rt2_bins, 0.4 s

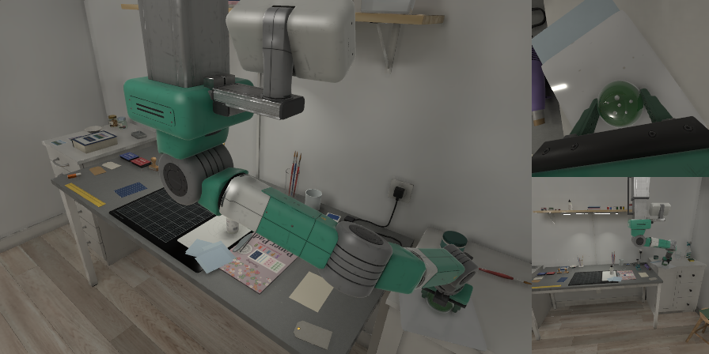R 487 427 92, 0 44 -90, 100 1 0, 69. Base. Camera 490 -401 811, -54 70 -46, 79 62 3

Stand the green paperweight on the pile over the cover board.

0 128 128 131 128 128 128 117 128 128 128
